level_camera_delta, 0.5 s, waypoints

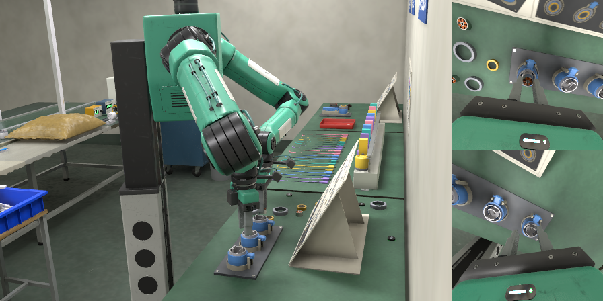R 26 568 1271, -1 100 1, 29 1 -96, 39. L 87 588 1475, -1 100 0, -31 -1 -95, 23. Base. Camera 684, -1 26 97, 100 5 0

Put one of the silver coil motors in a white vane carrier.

R500500501500502500500 L491512502500502500477 B500500500
